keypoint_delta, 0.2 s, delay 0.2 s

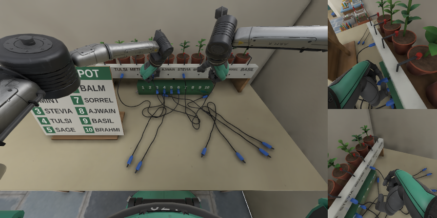R 179 275 428, -31 79 53, 94 32 7, 14, tips 17 26 107, 18 68 108, 6 44 74, -10 40 66, -22 39 59. L -60 361 518, 23 91 35, 97 -24 -1, 2, tips 18 -34 107, 18 -56 109, 7 -45 62, -10 -43 56, -22 -42 51. Base. Head 0 43. Camera 490, 0 77 64, 100 0 0

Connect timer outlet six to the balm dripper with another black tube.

R500500500496499500505502501t500500500i500500500m500500500r500500500l501500500 L501499507496500501504498501t502477486i505522481m500500501r500500500l500500500
